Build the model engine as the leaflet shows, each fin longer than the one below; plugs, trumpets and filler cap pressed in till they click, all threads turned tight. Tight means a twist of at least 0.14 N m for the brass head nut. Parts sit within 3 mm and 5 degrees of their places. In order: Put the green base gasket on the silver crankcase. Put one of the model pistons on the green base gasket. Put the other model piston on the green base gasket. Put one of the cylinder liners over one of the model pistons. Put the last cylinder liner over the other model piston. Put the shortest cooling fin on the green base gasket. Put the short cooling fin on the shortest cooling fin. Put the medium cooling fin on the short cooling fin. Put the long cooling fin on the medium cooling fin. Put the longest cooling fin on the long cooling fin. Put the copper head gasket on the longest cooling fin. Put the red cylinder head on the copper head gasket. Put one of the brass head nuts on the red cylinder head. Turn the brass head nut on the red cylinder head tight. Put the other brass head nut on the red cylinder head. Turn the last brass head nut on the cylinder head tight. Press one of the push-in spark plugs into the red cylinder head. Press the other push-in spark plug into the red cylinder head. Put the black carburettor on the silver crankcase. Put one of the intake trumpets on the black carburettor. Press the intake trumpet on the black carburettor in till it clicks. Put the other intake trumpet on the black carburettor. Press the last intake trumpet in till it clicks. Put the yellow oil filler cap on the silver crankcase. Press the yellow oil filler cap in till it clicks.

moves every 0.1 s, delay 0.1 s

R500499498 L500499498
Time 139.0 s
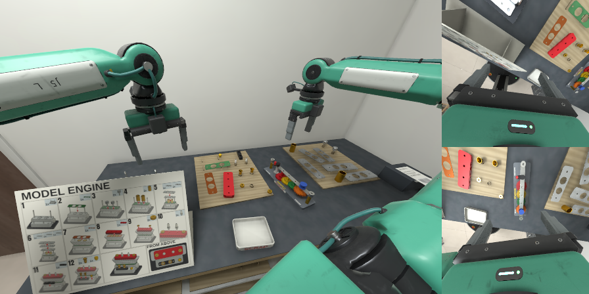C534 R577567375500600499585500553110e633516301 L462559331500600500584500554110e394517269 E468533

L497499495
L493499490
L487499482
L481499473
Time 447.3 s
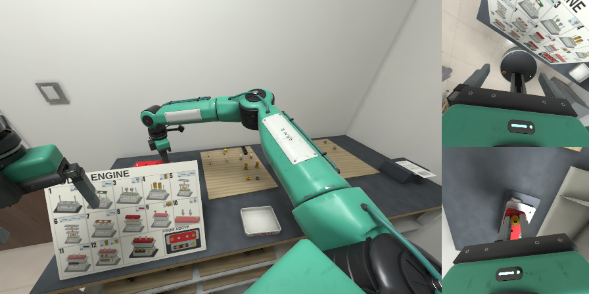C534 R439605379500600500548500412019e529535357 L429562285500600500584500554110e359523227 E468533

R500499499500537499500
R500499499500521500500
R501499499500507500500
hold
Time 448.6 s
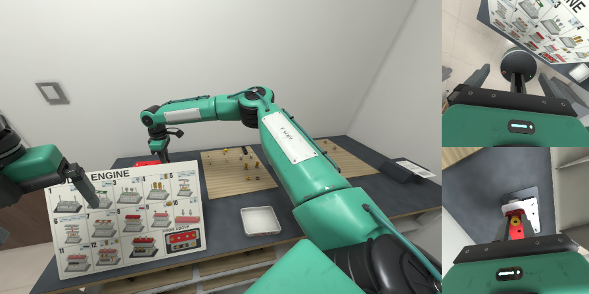C534 R440605379501600500505500400029e529533356 L429562285500600500584500554110e360523227 E468533

hold
R501499499500491501500e497500500
R501499499500476501500
R501499499500463500500
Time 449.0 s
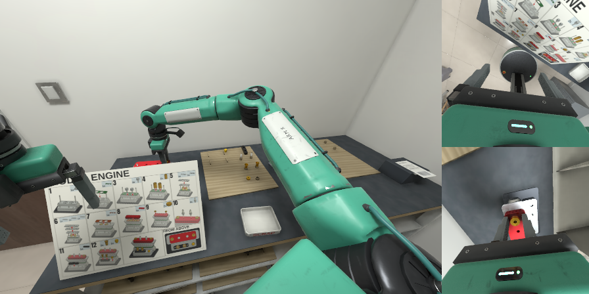C534 R440605379500600500515500401029e529533356 L429562285500600500584500554110e360523227 E468533

R501499500500454500500e498509502
R501499500500449500500
R501499499500448500500
R501499499500448500500e497509502
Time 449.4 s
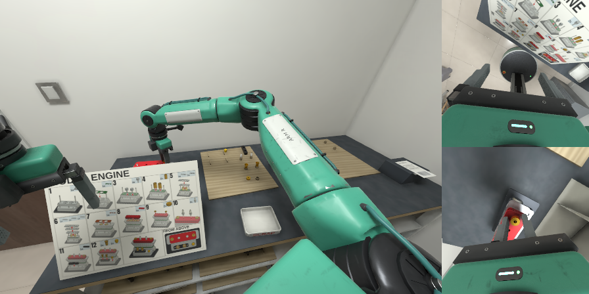C534 R440605379501600500577499436029e530536357 L429562285500600500584500554110e360523227 E468533

R501499500500448500500
R501499499500447500500e498507501
R501500499500447500500
R501498499500448500500e499507501
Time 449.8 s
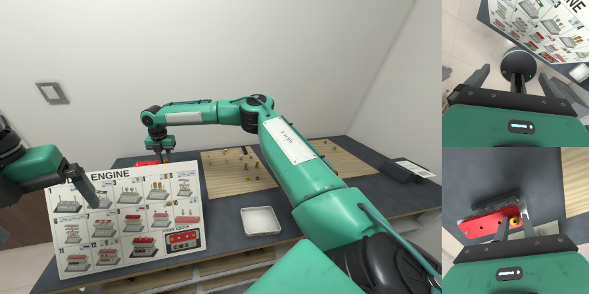C534 R440605379501600501599498511029e530539358 L429562285500600500584500554110e360523227 E468533

R501499500500448500500
R501499500500448500500e498507501
R501500499500448500500
R501499499500447500500e497506501
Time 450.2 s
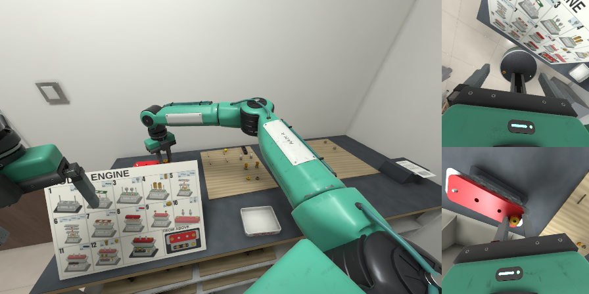C534 R440605379501600501562498579029e531542359 L429561285500600500584500554110e360523227 E468533

R501499499500447500500
R501499499500448500500e499504500
R501499499500448500500
R500499499500447500500
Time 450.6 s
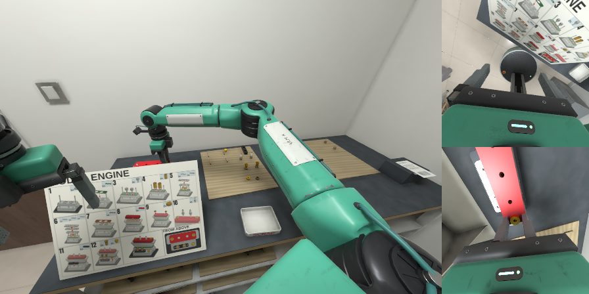C534 R440605379501600501486499599029e531543359 L429561285500600500584500554110e359523227 E468533

R500499499500448500500e498504500
R501499500500448500500
R501498499500447500500
R501500499500448500500e499504500
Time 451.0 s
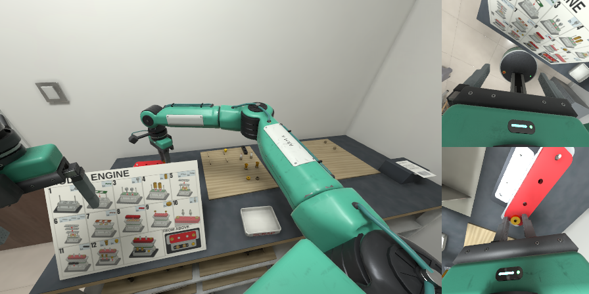C534 R440605379501600501419500558029e531545360 L429561285500600500584500554110e360523227 E468533

R501500500500448500500
R501499499500448500500
R501499499500448500500e500504500
R501499499500447501500
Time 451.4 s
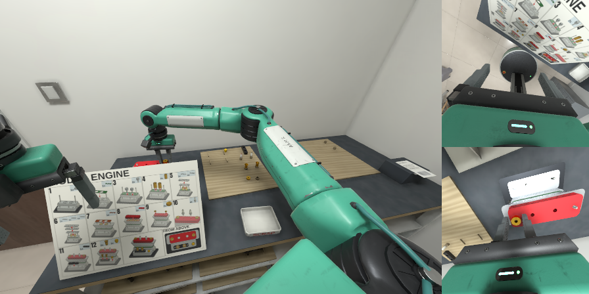C534 R440605379501600501402501482029e531548360 L429561285500600500584500554110e360523227 E468533

R500498499500448501500
R501499500500451500500e497505500
R501499500500458500500
R501499499500470500500
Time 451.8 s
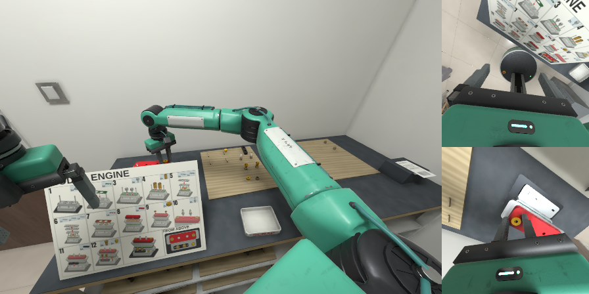C534 R440605379501600501442501419029e532549360 L429562285500600500584500554110e359523227 E468533

R501500499500487500500
R501499499500497500500
hold
R500499499500500500470
hold
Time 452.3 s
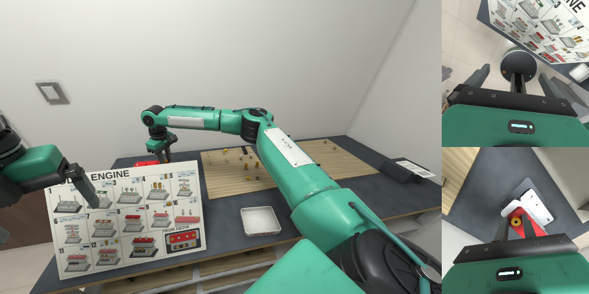C534 R440605379501600500459501409029e532550360 L429562285500600500584500554110e359523227 E468533

R501499499
hold
R501499500501509500500e498497499
R501499500501524500500
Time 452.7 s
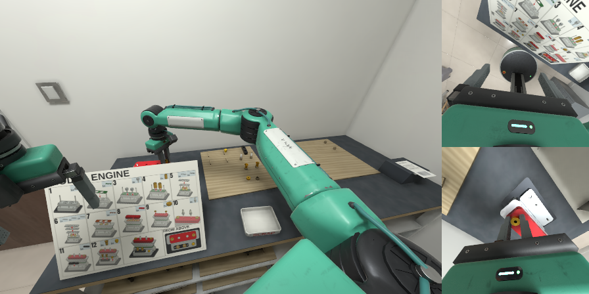C534 R440605379501600500459500409019e532550360 L429562285500600500584500554110e360523227 E468533

R501499500500537500500
R501499500500546500500e498497499
R502499500500551500500
R502499500501553500500
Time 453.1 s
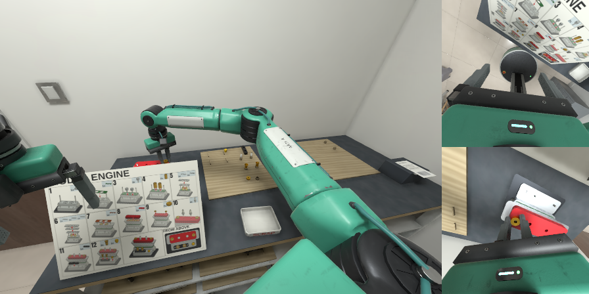C534 R439606379501600500419501441019e532548360 L429562285500600500584500554110e360523227 E468533

R502499500501553500500e497496499
R502499500500553500500
R502499500500553500500
R502499500500552500500e497496499
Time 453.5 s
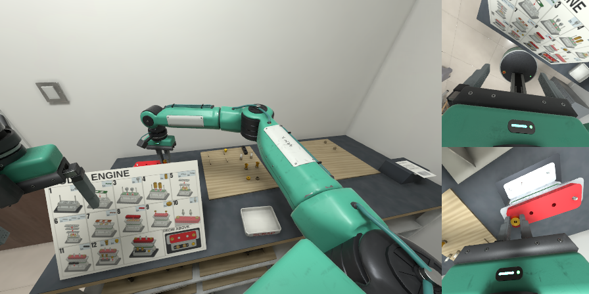C534 R439605379501600501402500518019e532547360 L429562285500600500584500554110e360523227 E468533

R502499500500552500500
R502499500500553500500
R503499500500553500500e497497499
R503499500500552499500
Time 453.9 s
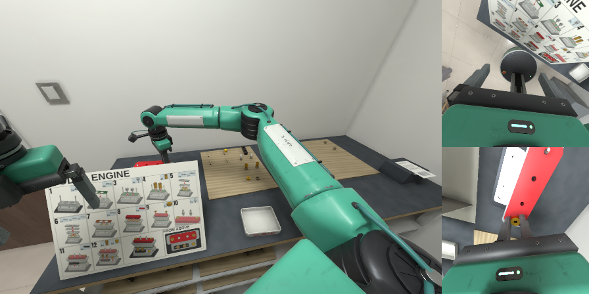C534 R439606379501600501445500583019e532546360 L429562285500600500584500554110e360523227 E468533

R503499500500552499500e496495498
R503499500500553499500
R503499499500553499500
R503499499500553500500e497496499
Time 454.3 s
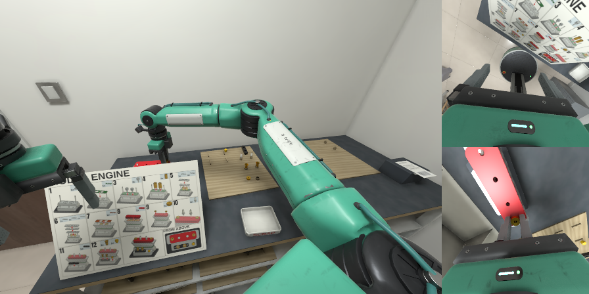C534 R439605379501600501522499598019e531543359 L429561285500600500584500554110e360523227 E468533

R503498499500552500500
R503498499500553499500e495495498
R503498499500553499500
R502498499500552500500e496494498
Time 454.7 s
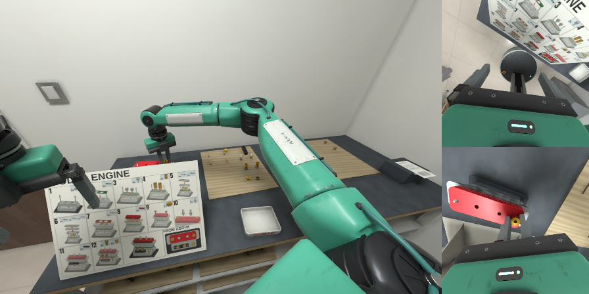C534 R440606379501600501586499552019e531541359 L429562285500600500584500554110e360523226 E468533

R502498499500552500500
R502498498500553500500
R502498498500553500500e496495498
R502498498500553500500
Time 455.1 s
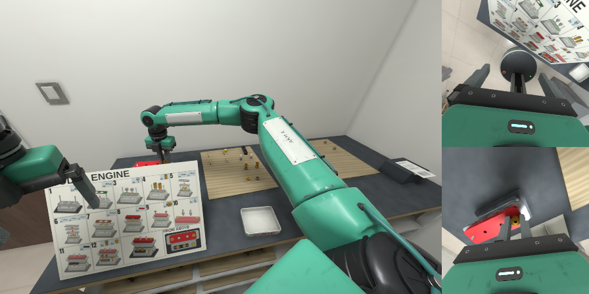C534 R440606379501600501597499475019e531539358 L429562285500600500584500554110e360523226 E468533

R502498498500552500500e495492497
R502498499500552500500
R501498499500549500500
R501498499500543500500e495494497
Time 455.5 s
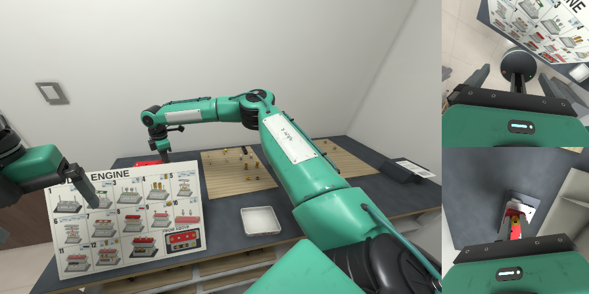C534 R440606379501600501549500413019e530535357 L429562285500600500584500554110e360523226 E468533

R501498499500530500500
R501498499500513500500
hold
hold
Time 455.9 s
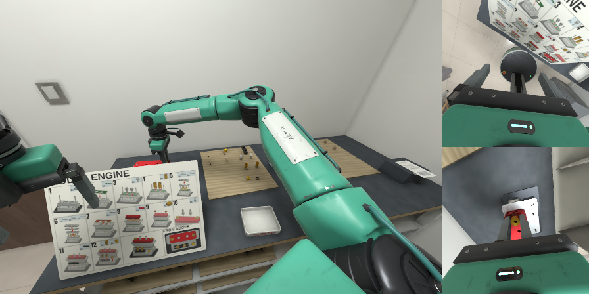C534 R440606379500600501506501400019e529533356 L429561285500600500584500554110e360523227 E468533

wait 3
R501497499
hold
hold
R501497499500500500510
hold
hold
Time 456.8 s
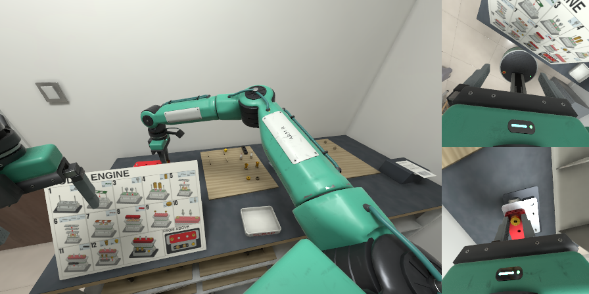C534 R440605379500600501506501400027e529533356 L429561285500600500584500554110e360523226 E468533

hold
R501500499500492500500
R501500499500477500500
R501500499500463500500
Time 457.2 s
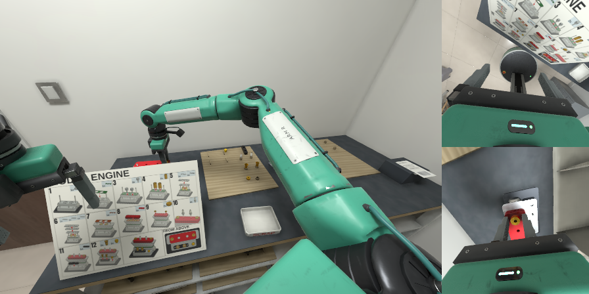C534 R440605379500600501516501401029e530533356 L429562285500600500584500554110e360523227 E468533

R501499500500454500500e497508502
R501499500500449500500
R501499499500447500500e498509502
R501500499500448500500
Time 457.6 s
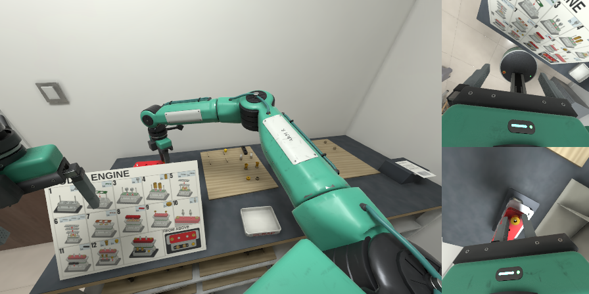C534 R440605379501600500577500436029e530536357 L429562285500600500584500554110e360523227 E468533

R501499499500448500500e498507501
R501499499500448500500
R501498500500448500500
R501499500500447500500e498507501
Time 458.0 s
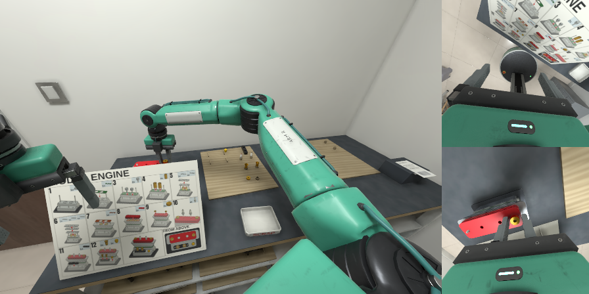C534 R440605379501600500599499511029e530539358 L429561285500600500584500554110e360523227 E468533

R501499499500448500500
R501499499500448500500e497506501
R501500499500447500500
R501499499500447500500e497507501
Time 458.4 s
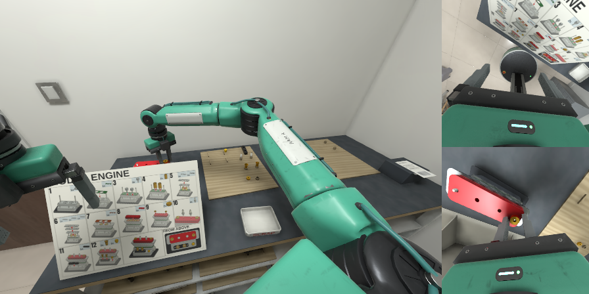C534 R440605379501600500569499572029e531542359 L429561285500600500584500554110e360523227 E468533

R501499499500448500500
R501499499500448500500e498504500
R501499499500447500500
R500499499500448500500
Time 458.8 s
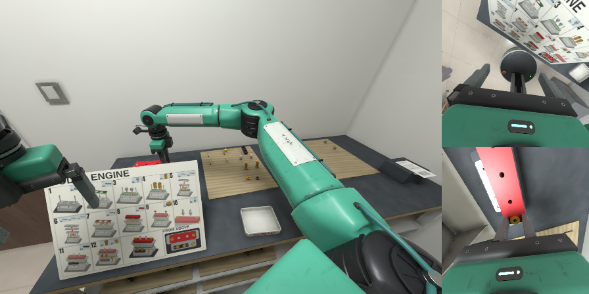C534 R440605379501600501485500599029e531544359 L429561285500600500584500554110e359523227 E468533

R500499500500448500500e498505500
R501499500500447500500
R501499499500448501500e499505501
R501499499500448501500
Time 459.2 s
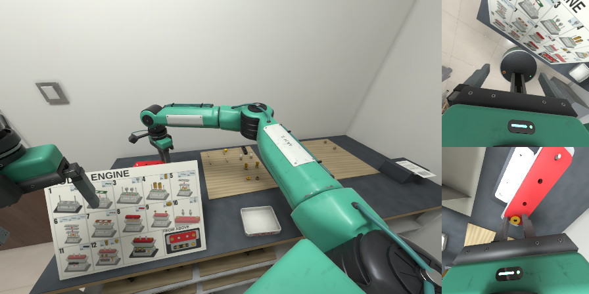C534 R440605379501600501419501558029e531546360 L429562285500600500584500554110e360523227 E468533

R501499499501448500500e498504500
R501500499500447500500
R500499499500448500500e498505500
R501499500500448500500
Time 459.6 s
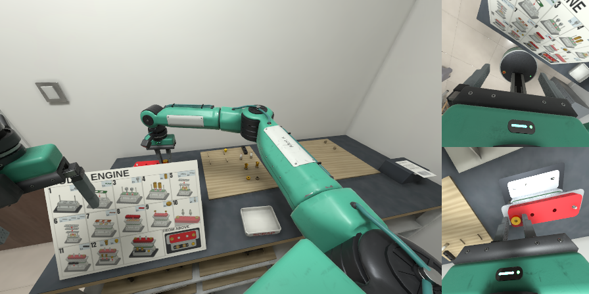C534 R440605379501600501402501482029e532548360 L429561285500600500584500554110e360523227 E468533

R501498499500447500500e497504500
R501499499500451500500
R501499499500458500500e497503500
R501499499500471500500
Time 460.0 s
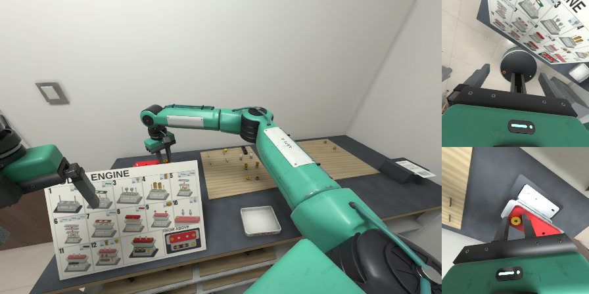C534 R440605379501600501441501419029e531549360 L429562285500600500584500554110e359523227 E468533

R501499499500487501500
hold
R501499500500500500500
R501499500500500500470
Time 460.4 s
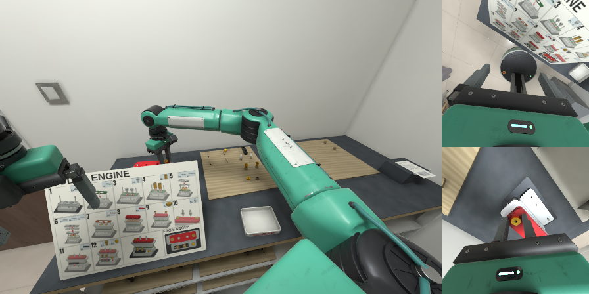C534 R440605379500600501458501409029e532550360 L429562285500600500584500554110e359523227 E468533

hold
hold
R501499500
R501499500500509500500
